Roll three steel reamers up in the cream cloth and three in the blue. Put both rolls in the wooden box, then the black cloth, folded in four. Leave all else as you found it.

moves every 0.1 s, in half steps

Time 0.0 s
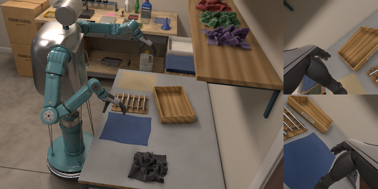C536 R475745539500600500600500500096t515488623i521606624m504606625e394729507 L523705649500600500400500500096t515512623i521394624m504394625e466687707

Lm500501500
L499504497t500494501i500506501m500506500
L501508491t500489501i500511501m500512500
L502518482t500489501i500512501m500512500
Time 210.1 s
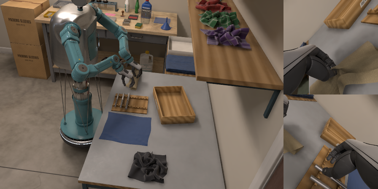C536 R493760632500600500599500485024t515527624i521567625m504566625e422704579 L510777689503600500401503515000t515461623i521446625m505446625e473718765

Lt500497499i499504498m500502499
Lt500499500i499503499
Li500502499
Lt501500500i500502500m500501500
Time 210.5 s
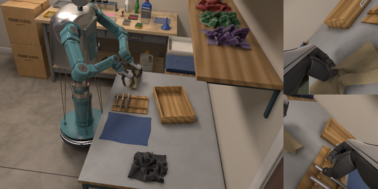C536 R493760632500600500599500485024t515527624i521567625m504566625e422704579 L510777689503600500401503515001t515462624i521446625m504446625e473718765

Li500501500
hold
Lt500500501
hold
L500498500
L500496500
L502492501t500498499i500502500m500501500
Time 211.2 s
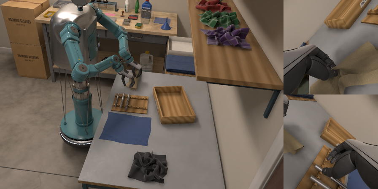C536 R493760632500600500599500485024t515527624i521567625m504566625e422704579 L510776689503600500401503515002t515463625i521446625m504446625e473718765

L502490501
L501490498
L501490498
L500488500
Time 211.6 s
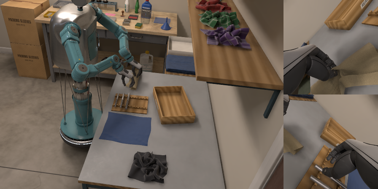C536 R493760632500600500599500485024t515527624i521567625m504566625e422704579 L510775689503600500401503515002t515463624i521446626m504447626e474717765

L500488500
L500488500
L500490500e506492501
L502494501e506492501
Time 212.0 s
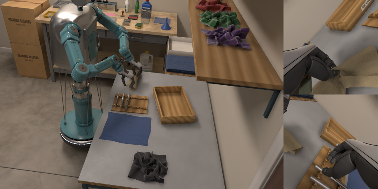C536 R493760632500600500599500485024t515527624i521567625m504566625e422704579 L510772689503600500401503515002t515463624i521446626m504447626e474716765

hold
L500498500
hold
hold
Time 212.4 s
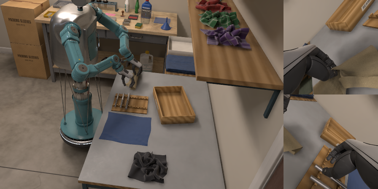C536 R493760632500600500599500485024t515527624i521567625m504566625e422704579 L511772689503600500401503515002t515463624i521446626m504447626e475715765

hold
L497502501499500497500
L493504500
L489508503499500497500
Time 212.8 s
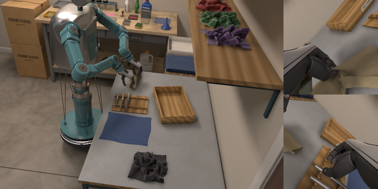C536 R493760632500600500599500485024t515527624i521567625m504566625e422704579 L510772689504600499401504515002t515463624i521446626m504447626e474716765

L486510503499500497500
L485512502499500497500
L486512500500500496500
L487512502500500496500
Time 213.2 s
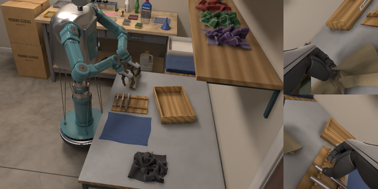C536 R493760632500600500599500485024t515527624i521567625m504566625e422704579 L507774689506600499401506515002t515463624i521447626m504447626e473718766

L488512500
L490514501499500497500
L490516501
L491514504499500497500
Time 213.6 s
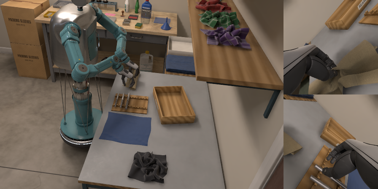C536 R493760632500600500599500485024t515527624i521567625m504566625e422704579 L505777689508600499401508515002t515463624i521447626m504447626e471720766

L492512502
L494510501499500497500
L497506501
hold
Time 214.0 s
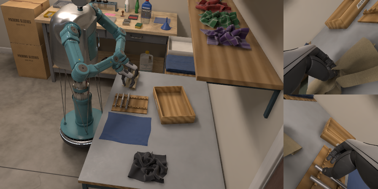C536 R493760632500600500599500485024t515527624i521567625m504566625e422704579 L504779690510599499402510515002t515463624i521447626m504447626e470721767

L498502499
hold
hold
hold
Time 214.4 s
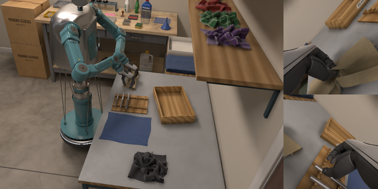C536 R493760632500600500599500485024t515527624i521567625m504566625e422704579 L504779690510599499402510515002t515463624i521447626m504447626e470721767

R500500504 Lt500499500
R500502507 Lt500502500i500498500m500498500
R500504512501498498500 Lt500506500i500492500m500492500
R500504514499498497500 Lt500509500i500487500m500488500
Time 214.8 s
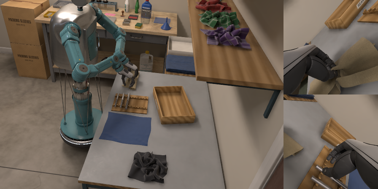C536 R493760634500600500599500486024t515527624i521567625m504566625e422705580 L504779690510599499402510515006t515465624i521444626m504444625e470721767

R502504520499498497500 L499498502m500490500
R502506523
R501508524499498497500 L499494502
R502508527 L499488502
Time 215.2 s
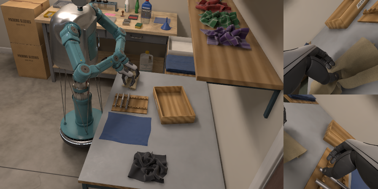C536 R494761638502600500599498487024t515527624i521567625m504566625e424708582 L503779690510599499402510515023t515472624i521434626m504434625e470721767

R503508533499498497500 L499482502
R504510535499498497500e521514520 L500478504e509488505
R503512537500498496500 L500478507e510486506
R504512540 L500480507
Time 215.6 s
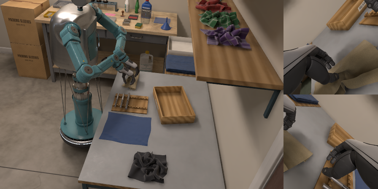C536 R495763645505600499599495489024t515527624i521567625m504566625e428711586 L503774691510599498402510515024t515472624i521433626m504434625e472719768

R504512540499498497500 L499486513
R504512540498498496500 L501490522
R504514543500498496500 L502492532500502500500
R505514545500498496500 L501492540500504500500
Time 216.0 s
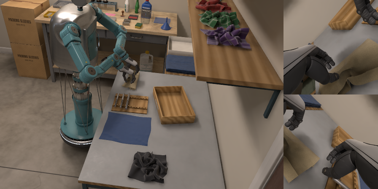C536 R495766654507600499599493490024t515527624i521567625m504566625e431716593 L503772695510599499402510515024t515472624i521433626m504434625e472718773

R503514544499498497500 L502492546500506500500
R504514543499498497500 L503494549500506500500
R505512538500498496500 L502494546500506500500e498482548
R503510533 L501496540
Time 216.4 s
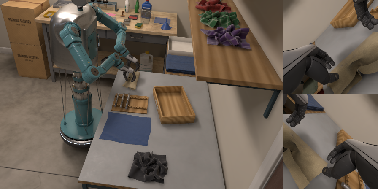C536 R496769663510600499599490491024t515527624i521567625m504566625e434721600 L504771705510599498403511520024t515472624i521433626m504434625e471715784

R501508524499498497500 L501498529500504500500
R502506515e510500511 L502500520
R502502508 L501500510
R502500501
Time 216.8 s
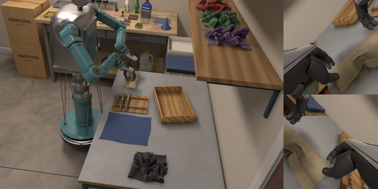C536 R497770667511599499599489492024t515527624i521567625m504566625e436722602 L504770710510599498403511521024t515472624i521433626m504434625e470713789

hold
hold
R502502497t500497500i500502500m500503500 L502502501501500503500t500502500i500499500m500498500
R506502494501502503500t500492500i500508500m500508500 L507502504501498503500t500508500i500493500m500492500
R510506492501504506500t500487500i500513500m500513500 L512504507500496504500t500513500i500488500m500487500
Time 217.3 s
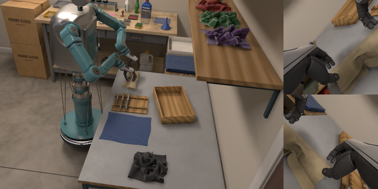C536 R497770666510599499599490492030t515524624i521569625m504570625e436722602 L504770710509600498403509521029t515475624i521431626m504431625e470713789

R514508490500504507500t500485500i500515500m500515500 L517508511501496506500t500516500i500484500m500485500
R518510486500504507500m500510500 L519510512502496508500m500489500
R518510486502504508500 L520510513502494508500
R517512484502506508500 L519512514500494507500
